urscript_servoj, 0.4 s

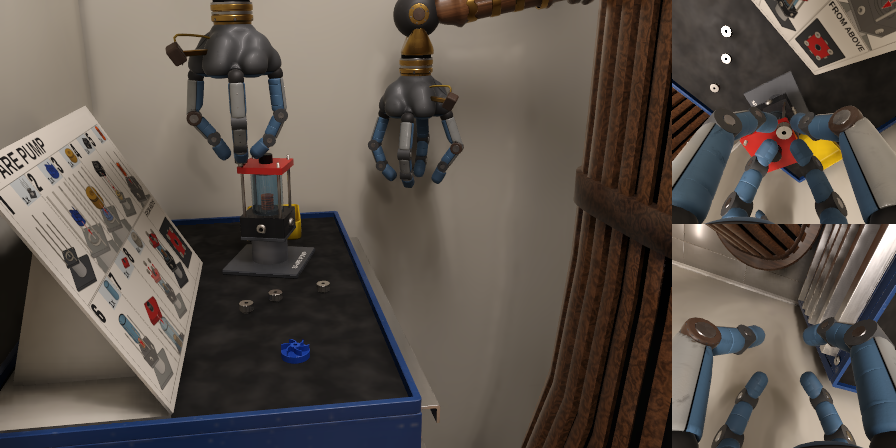R joints -3 -42 13 121 9 -79 18, 203 -332 103, 0 0 -100, 89 -45 0, 66, tips 0 -43 179, 42 0 179, 0 42 179, -42 0 179. L joints 1 66 -114 82 67 -65 -87, 516 -162 197, 0 0 -100, 100 2 0, 28, tips 0 24 179, 23 0 179, 0 -23 178, -24 0 179. Torso joints 845. Base. Camera 490 804 382, -11 -94 -31, -99 13 -2
servoj([-0.0461, -0.7409, 0.2294, 2.1056, 0.1559, -1.3801, 0.3135]) # right
rq_move(169) # right
set_thumb([0.000, -0.043, 0.179]) # right
set_index([0.042, 0.000, 0.179]) # right
set_middle([0.000, 0.042, 0.179]) # right
set_ring([-0.042, 0.000, 0.179]) # right
servoj([0.0129, 1.1575, -1.9820, 1.4336, 1.1733, -1.1409, -1.5202]) # left
rq_move(219) # left
set_thumb([0.000, 0.024, 0.179]) # left
set_index([0.023, 0.000, 0.179]) # left
set_middle([0.000, -0.023, 0.178]) # left
set_ring([-0.024, 0.000, 0.179]) # left
set_torso([0.845])
set_base([0.000, 0.000, 0.0000])

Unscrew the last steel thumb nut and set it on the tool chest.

servoj([-0.0460, -0.7414, 0.2295, 2.1072, 0.1561, -1.3812, 0.3137]) # right
set_index([0.043, 0.000, 0.179]) # right
set_middle([0.000, 0.043, 0.179]) # right
set_ring([-0.043, 0.000, 0.179]) # right
servoj([-0.0283, 1.2189, -2.0644, 1.4207, 1.2453, -1.0586, -2.2942]) # left
rq_move(230) # left
set_thumb([0.000, 0.019, 0.179]) # left
set_index([0.018, 0.000, 0.179]) # left
set_middle([0.000, -0.019, 0.178]) # left
set_ring([-0.019, 0.000, 0.179]) # left
set_base([0.000, 0.000, -0.0001])
